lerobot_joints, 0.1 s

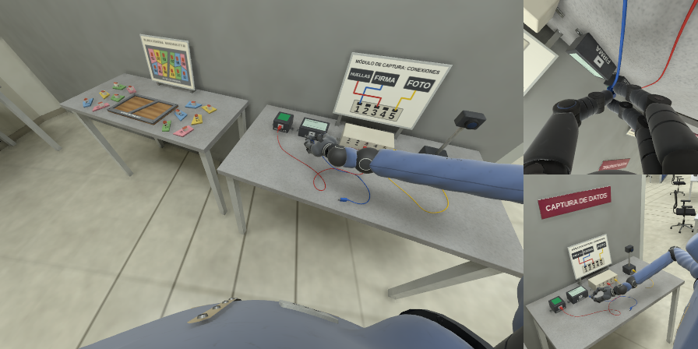R joints 68 57 -96 117 1 -51 -35, 875 -219 136, 89 15 -44, -38 79 -49, 0, tips 0 -8 176, 15 13 179, -15 4 177. Torso joints 789. Base. Camera 133 -4 740, 64 4 -77, 5 -100 -1
{"j1.pos": 68.5, "j2.pos": 56.7, "j3.pos": -95.9, "j4.pos": 116.6, "j5.pos": 1.3, "j6.pos": -51.0, "j7.pos": -35.1, "grip.pos": 0, "thumb_x.pos": 0.0, "thumb_y.pos": -7.9, "thumb_z.pos": 175.9, "index_x.pos": 15.2, "index_y.pos": 13.1, "index_z.pos": 178.7, "middle_x.pos": -15.2, "middle_y.pos": 3.7, "middle_z.pos": 177.0, "t1.pos": 788.8, "forward.pos": 0.0, "left.pos": 0.0, "turn_left.pos": 0.0}

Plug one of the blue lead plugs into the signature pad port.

{"j1.pos": 68.4, "j2.pos": 50.1, "j3.pos": -98.0, "j4.pos": 114.0, "j5.pos": 7.6, "j6.pos": -65.2, "j7.pos": -39.5, "grip.pos": 0, "thumb_x.pos": 0.0, "thumb_y.pos": 0.5, "thumb_z.pos": 172.0, "index_x.pos": 15.2, "index_y.pos": 4.2, "index_z.pos": 175.4, "middle_x.pos": -15.2, "middle_y.pos": -0.6, "middle_z.pos": 175.2, "t1.pos": 789.4, "forward.pos": 0.0, "left.pos": 0.0, "turn_left.pos": 0.0}
